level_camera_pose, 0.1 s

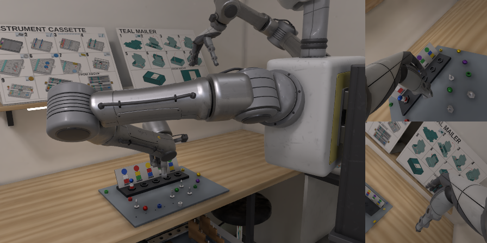R 83 45 1242, 0 100 0, -73 0 69, 104, tips 9 -10 133, 25 112 135, 7 113 135, -11 113 131. L -79 428 1009, 6 100 6, 21 5 -98, 10, tips 17 -32 122, 18 -69 124, 7 -47 80, -11 -44 71. Base. Camera 497, -1 23 97, 100 2 0
R521511560500600500427500569104t500500500i500500500m500500500r500500500 L480607502506600506521505402010t500500500i500500500m500500500r500500500 B500500500

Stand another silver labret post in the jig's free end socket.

L492609505502600506515506401010t500500499
